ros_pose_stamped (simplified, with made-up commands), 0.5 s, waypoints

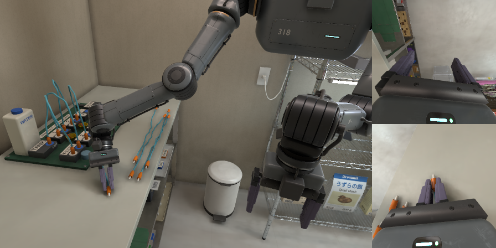R 431 -524 19, 52 44 -74, 65 -76 0, 13. L 534 -31 226, 0 0 -100, 0 100 0, 94. Base. Camera 905 -124 590, -84 -25 -48, -32 95 6
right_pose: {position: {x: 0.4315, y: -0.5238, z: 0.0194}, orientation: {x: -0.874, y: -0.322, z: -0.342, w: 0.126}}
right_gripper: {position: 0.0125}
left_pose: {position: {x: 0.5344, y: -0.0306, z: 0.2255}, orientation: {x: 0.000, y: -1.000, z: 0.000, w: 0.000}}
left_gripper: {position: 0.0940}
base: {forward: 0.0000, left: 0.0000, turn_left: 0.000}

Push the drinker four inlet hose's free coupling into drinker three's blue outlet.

right_pose: {position: {x: 0.4161, y: -0.5383, z: 0.0557}, orientation: {x: -0.885, y: -0.371, z: -0.278, w: 0.044}}
right_gripper: {position: 0.0004}
base: {forward: 0.0001, left: 0.0000, turn_left: 0.000}
